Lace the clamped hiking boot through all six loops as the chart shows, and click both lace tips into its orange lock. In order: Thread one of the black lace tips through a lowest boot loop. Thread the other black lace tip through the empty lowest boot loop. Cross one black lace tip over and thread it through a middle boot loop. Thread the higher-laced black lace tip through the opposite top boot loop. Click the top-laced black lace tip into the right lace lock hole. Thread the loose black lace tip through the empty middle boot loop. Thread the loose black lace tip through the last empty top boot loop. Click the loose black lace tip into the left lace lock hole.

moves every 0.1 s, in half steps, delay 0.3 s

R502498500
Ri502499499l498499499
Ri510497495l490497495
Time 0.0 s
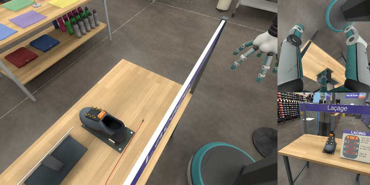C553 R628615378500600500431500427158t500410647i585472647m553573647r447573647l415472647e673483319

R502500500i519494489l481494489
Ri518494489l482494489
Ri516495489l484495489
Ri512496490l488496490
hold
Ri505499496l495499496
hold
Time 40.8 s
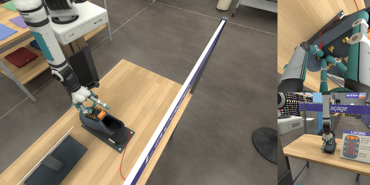C553 R438680359537590477444502417013t500485633i609465633m508511632r491512633l389464631e412524391

R500496502m501502500
R497496504i504499496
R497494506m501502501
R497494506m500501501
Ri502499498m500499500
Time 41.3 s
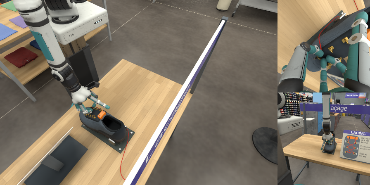C553 R438680359537590477444502417014t500485633i608465634m508512632r491512633l387464629e412524391

Ri505498496m500499500
hold
Ri504499496
Ri502499498
hold
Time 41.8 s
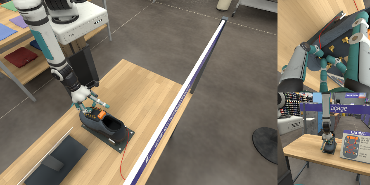C553 R438679360537590477444502417014t500485633i608465633m509512633r491512633l387464629e412523392

hold
R495492503
R491484507
R486482512496502497500
R483486518494506497500
R483496520490512496500
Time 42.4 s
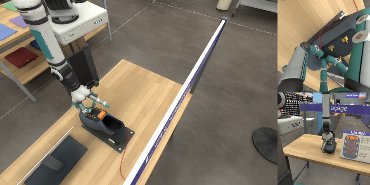C553 R438679360537590477444502417014t500485633i613463629m509512633r491512633l387464629e412522392

R484506522487516494500
R489514519486514496500
R492514511490512496500
R500516502
R503516496498502500500
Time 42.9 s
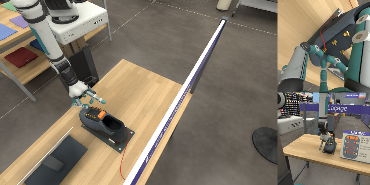C553 R434677364538586466436498423014t500485633i613463629m509512633r491512633l387464629e409521393

R505516495
R505512495
R505510497
R505508497
hold
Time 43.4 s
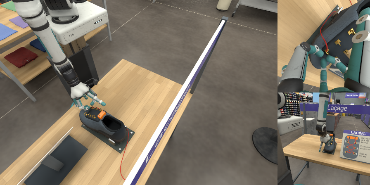C553 R434682364537585462433496426014t500485633i613463629m509512633r491512633l387464629e411527389

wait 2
Rt500504500m498497500r503497500
Rt500505500m497496500r504496500
Rt500505500m497496500r504496499
Rt500505500m497496500r504495499
Rt500505500m497495500r504495500
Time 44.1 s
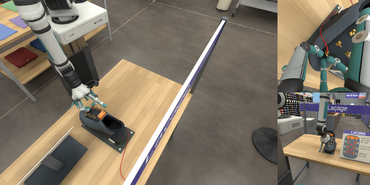C553 R435684363537585462433496426014t500485633i613463629m509512633r491512633l387464629e412529387

Rt500505500m496495500r504495501
Rt500501499m498497499r502498498
Rt500503497i499501501m498497496r503497495l502500502
Rt500503496i496502504m497497495r504496494l506502505
Ri494502505r504497496
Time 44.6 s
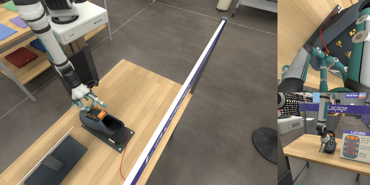C553 R435683363537585462433496426003t500492634i613463629m506508635r494508636l387464629e412528388

Ri494502505l506502505
Ri495502504l506502505
Ri494502505l506502505
Ri494502505l506502504
Ri495501503
